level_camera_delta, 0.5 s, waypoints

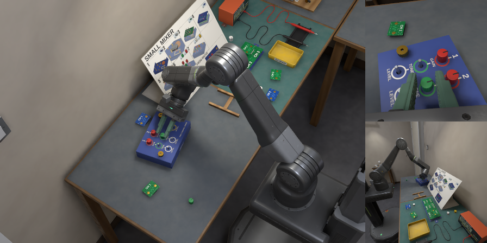R -169 1570 941, -44 63 -64, -82 0 57, 26. Base. Camera 1652, -5 85 53, 100 6 0

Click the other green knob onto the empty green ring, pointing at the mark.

R511461466497535490511 B500500500
